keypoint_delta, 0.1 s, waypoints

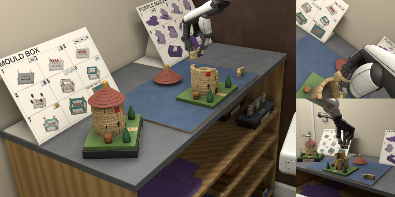R 148 527 1498, -1 100 0, -80 0 60, 11, tips 22 51 176, 34 84 178, 9 81 178, -14 60 80, -31 59 73. Base. Camera 708, -3 43 90, 100 6 0

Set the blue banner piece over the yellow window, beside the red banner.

R506498500493500507509500492t501511497i499496499m500494497r500500500l501499501 B500500500
